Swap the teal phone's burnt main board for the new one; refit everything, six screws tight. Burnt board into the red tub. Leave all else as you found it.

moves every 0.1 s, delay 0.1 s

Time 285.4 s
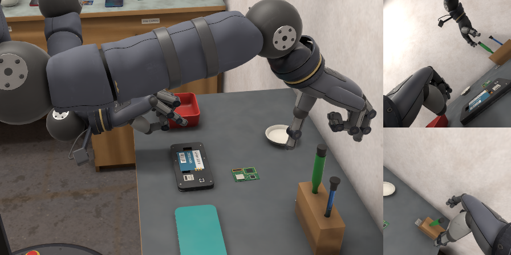C534 R553609406502600501597498524081t515498624i523592626m506594625r490540566l479539559e453569377 L498634456585549518449586507000t521456580i518452625m506457574r490460567l478461560e431597521

Rt500512500i500489500m500488500
Rt500513500i500489500m500488500
Rt500514500i500489500m500488500
Rt500512500i500489500m500489500
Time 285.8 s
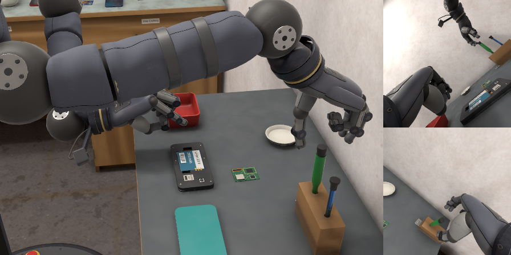C534 R553609406502600501597498524056t515510624i523581626m506582625r490540566l479539559e453569377 L498634456585549518449586507000t521456580i518452625m506457574r490460567l478461560e431597521

Rt500509500i500495500m500495500
Rt500502500i500496500m500496500
Rt500502500i500498500
Rt500505499i500495499m500496499r500500499
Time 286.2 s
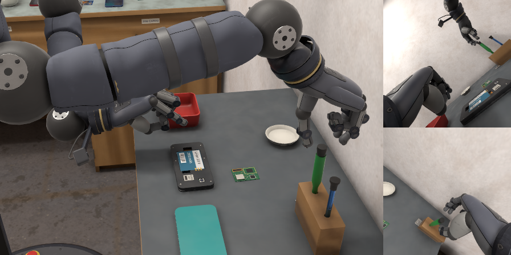C534 R553609406502600501597498524039t515520624i523574626m506574625r490540566l479539559e453569377 L498634456585549518449586507000t521456580i518452625m506457574r490460567l478461560e431597521

Rt500502500i500499500m500499500r500500501
Rr500500501
hold
Rt500499500
hold
Rr500500499
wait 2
R500508501500500501500
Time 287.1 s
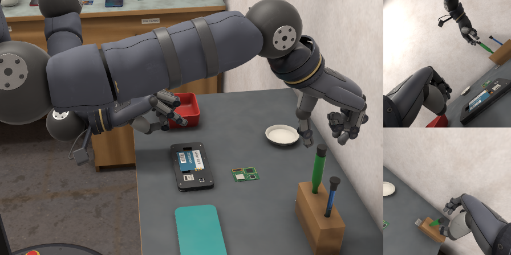C534 R553609406502600501597498524036t515521624i523572626m506572625r490540566l479539559e453569377 L498634456585549518449586507000t521456580i518452625m506457574r490460567l478461560e431597521

R500516501499500502500
R500517501499500502500
R500514500
R500512500
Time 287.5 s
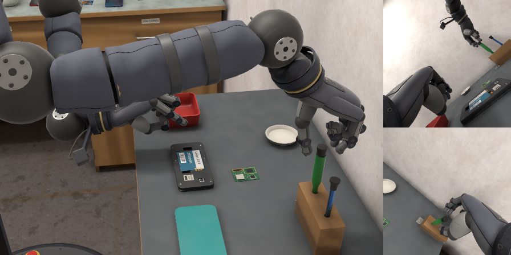C534 R553614407500600500597500524036t515521624i523572626m506572625r490540566l479539559e453570378 L498634456585549518449586507000t521456580i518452625m506457574r490460567l478461560e431597521

R500511500
hold
R499502501
hold
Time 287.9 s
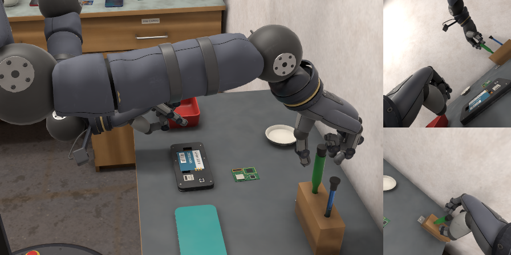C534 R553618407500600500597500524036t515521624i523572626m506572625r490540566l479539559e453571379 L498634456585549518449586507000t521456580i518452625m506457574r490460567l478461560e431597521

R500500500
Rt500504500i500495500m500496500
Ri500494500m500495500
Rt500504500i500494500
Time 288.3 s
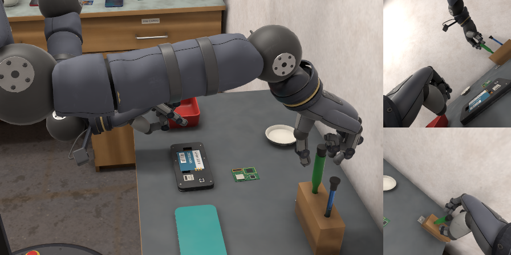C534 R553619407500600500597500524032t515523624i524570626m506570625r490540566l479539559e453571379 L498634456585549518449586507000t521456580i518452625m506457574r490460567l478461560e431597521

Rt500504500i500494500m500495500
Ri500494500m500495500
Rt500504500i500494500m500495500
Rt500504500i500494500m500495500
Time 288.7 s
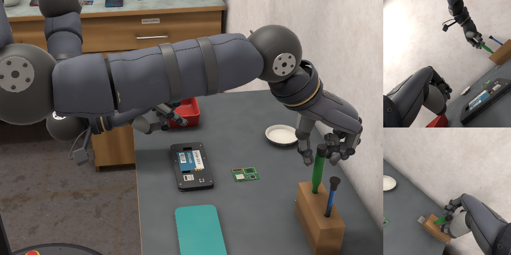C534 R553619407500600500597500524021t515527624i524562626m506564625r490540566l479539559e453571379 L498634456585549518449586507000t521456580i518452625m506457574r490460567l478461560e431597521

Rt500504500i500494500m500495500
Rt500504500i500494500m500495500
Rt500504500i500494499m500495500
Rt500502500i500494499m500495500
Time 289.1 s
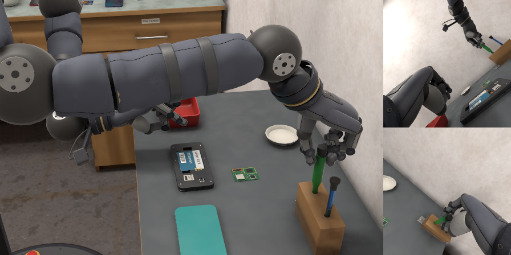C534 R553619407500600500597500524011t515531624i524556626m506558625r490540566l479539559e453571379 L498634456585549518449586507000t521456580i518452625m506457574r490460567l478461560e431597521

Rt500501500i500498500m500499500
Rt501510497i499495498m500497498r500500499l500500499
Rt502519494i498492497m500494496r500500497l500500497
Rt503524491i497489495m500490495
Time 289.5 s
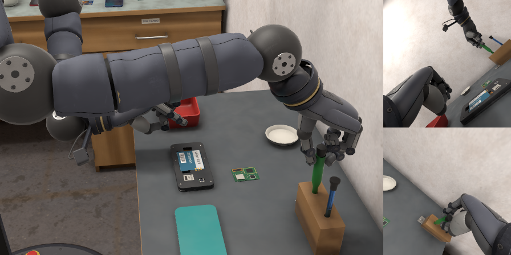C534 R553618407500600500597500524008t515532624i524553626m506557625r490540565l479539559e453571379 L498634456585549518449586507000t521456580i518452625m506457574r490460567l478461560e431597521

Rr500500497
Rt503522492i496488495m499489495r500500497l501501498
Rl501501498
Rr500500497l501501498
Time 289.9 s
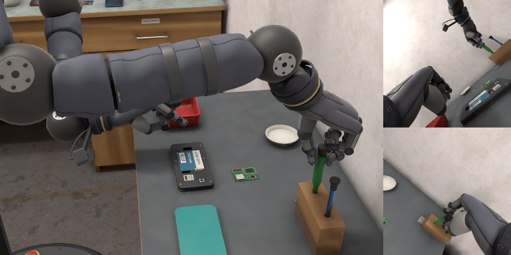C534 R553619407500600500597500524006t515534624i524554626m506556625r490540562l479540556e453571379 L498634456585549518449586507000t521456580i518452625m506457574r490460567l478461560e431597521

Ri498487495r500500497l500500498
hold
Rr500501497l500500498
hold
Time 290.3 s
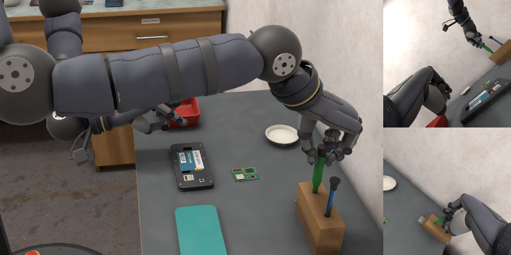C534 R553619407500600500597500524005t515534624i525553626m506556625r490540558l479540553e453571379 L498634456585549518449586507000t521456580i518452625m506457574r490460567l478461560e431597521

hold
Rr500501499l500501499
hold
hold
Rr499501499l500501499
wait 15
Rt504523492i495487495r500501500
hold
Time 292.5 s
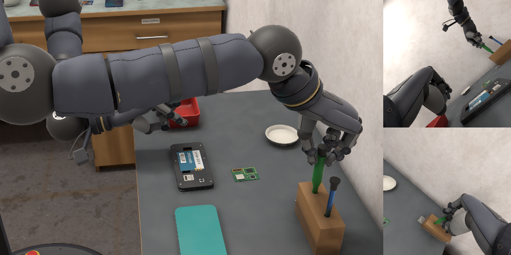C534 R553619407500600500597500524005t515534624i525552626m506556625r490542556l478542551e453571379 L498634456585549518449586507000t521456580i518452625m506457574r490460567l478461560e431597521

hold
hold
hold
hold
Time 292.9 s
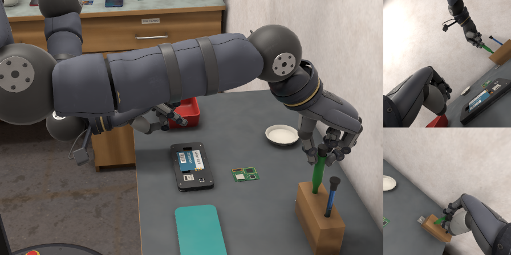C534 R553618407500600500597500524006t515534624i524554626m506556625r490543556l478542551e453571379 L498634456585549518449586507000t521456580i518452625m506457574r490460567l478461560e431597521

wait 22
Rt503522491i497486493m500490495
hold
hold
hold
hold
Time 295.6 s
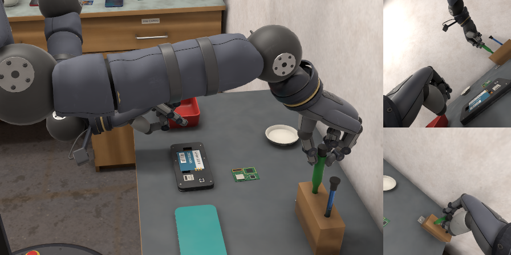C534 R553619407500600500597500524005t515534624i525553625m506556625r490543556l478542551e453571379 L498634456585549518449586507000t521456580i518452625m506457574r490460567l478461560e431597521

hold
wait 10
R500492500
R500485500
R500482500
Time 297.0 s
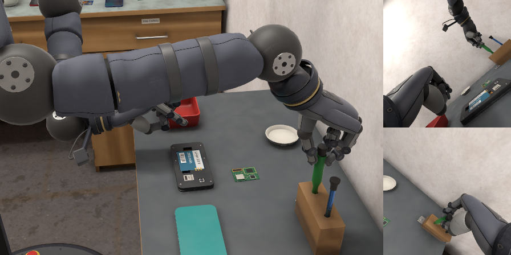C534 R553618407500600500597500524005t515534624i525553625m506556625r490543556l478542551e453570379 L498634456585549518449586507000t521456580i518452625m506457574r490460567l478461560e431597521

R499483500
R499489501
hold
R500500500
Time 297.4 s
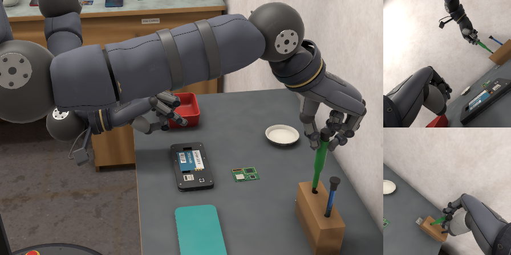C534 R553611407500600500597500524005t515534624i525553625m506556625r490543556l478542551e454569378 L498634456585549518449586507000t521456580i518452625m506457574r490460567l478461560e431597521

hold
hold
Rt504522491
hold
hold
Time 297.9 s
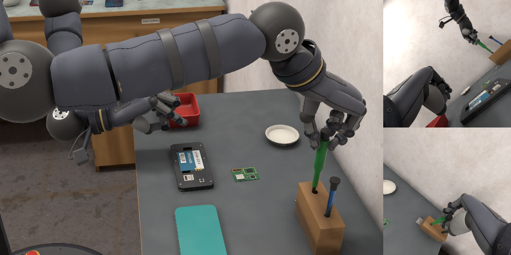C534 R553611406500600500597500524005t515534624i525553625m506556625r490543556l478542551e454569378 L498634456585549518449586507000t521456580i518452625m506457574r490460567l478461560e431597521

hold
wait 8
Rt505522492i495486494m499489494
hold
hold
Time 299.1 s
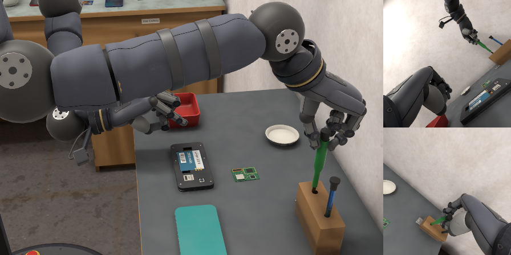C534 R553611406500600500597500524006t516534624i523554626m506556625r490543556l478542551e454569378 L498634456585549518449586507000t521456580i518452625m506457574r490460567l478461560e431597521

hold
hold
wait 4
Rt503522492m500490495
hold
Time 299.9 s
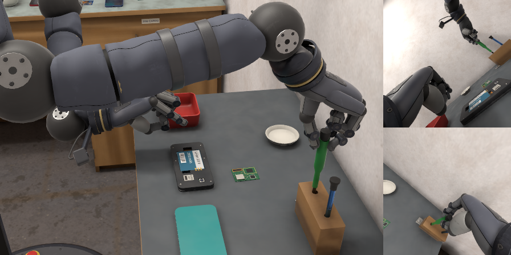C534 R553611406500600500597500524006t516534624i523554626m506556625r490543556l478542551e454569378 L498634456585549518449586507000t521456580i518452625m506457574r490460567l478461560e431597521

hold
hold
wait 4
Rt502522492i497486494
hold
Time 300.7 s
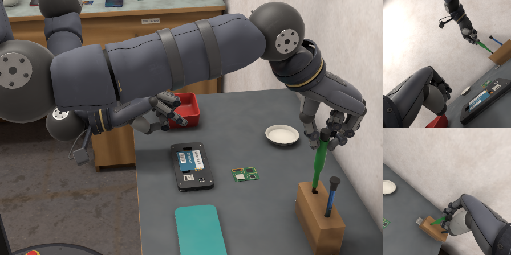C534 R553611406500600500597500524006t516534624i523554626m506556625r490543556l478542551e454569378 L498634456585549518449586507000t521456580i518452625m506457574r490460567l478461560e431597521

hold
hold
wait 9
Rt501522492i498486494
hold
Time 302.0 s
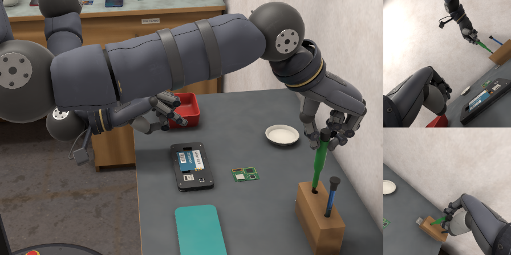C534 R553611406500600500597500524006t516534624i522554626m506556625r490543556l478542551e454569378 L498634456585549518449586507000t521456580i518452625m506457574r490460567l478461560e431597521

hold
hold
hold
hold
